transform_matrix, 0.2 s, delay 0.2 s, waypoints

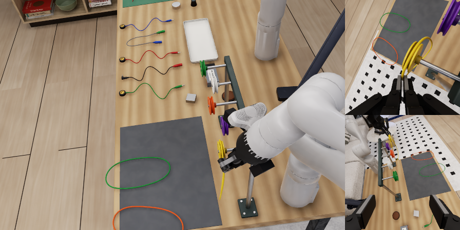R 392 -85 1301, -11 74 -66, 97 -5 -23, 85. L 274 411 1133, 42 -18 -89, -80 -54 -27, 2. Camera 318 843 1836, 10 -64 -76, -99 -3 -11
right matrix: 0.204 0.973 -0.113 0.392 0.666 -0.053 0.744 -0.085 0.717 -0.227 -0.659 1.301; gripper: 0.085
left matrix: 0.431 -0.798 0.421 0.274 -0.821 -0.541 -0.184 0.411 0.375 -0.266 -0.888 1.133; gripper: 0.002

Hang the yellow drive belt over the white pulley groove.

right matrix: 0.204 0.973 -0.113 0.391 0.666 -0.053 0.744 -0.085 0.717 -0.226 -0.659 1.301
left matrix: 0.427 -0.804 0.413 0.274 -0.826 -0.533 -0.183 0.408 0.367 -0.263 -0.892 1.159; gripper: 0.000
